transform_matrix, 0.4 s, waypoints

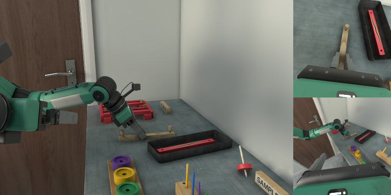R 439 -164 221, 48 79 -37, 86 -51 3, 110. L 731 154 19, 59 -10 -80, -16 -99 0, 19. Base. Camera 479 -686 386, 30 92 -26, 95 -31 -2
right matrix: 0.167 0.859 0.484 0.439 0.331 -0.511 0.793 -0.164 0.929 0.027 -0.370 0.221; gripper: 0.110
left matrix: 0.793 -0.161 0.588 0.731 -0.129 -0.987 -0.095 0.154 0.595 0.000 -0.804 0.019; gripper: 0.019
base: 0.000 0.000 0.000

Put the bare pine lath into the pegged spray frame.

left matrix: 0.792 -0.160 0.589 0.730 -0.129 -0.987 -0.096 0.154 0.596 0.000 -0.803 0.044; gripper: 0.000
